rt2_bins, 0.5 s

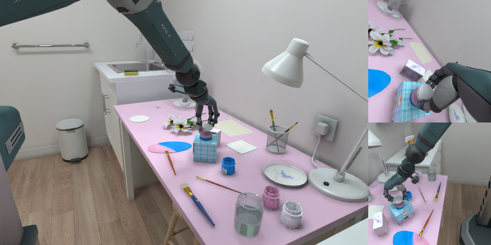R 343 -629 139, 0 -1 -100, 39 -92 1, 42, tips 15 17 125, 21 73 125, 4 73 126. Camera -411 -247 470, 87 -34 -36, -36 -93 1

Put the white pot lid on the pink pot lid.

0 129 128 112 128 127 128 185 128 128 128 128 128 128 128 128 128
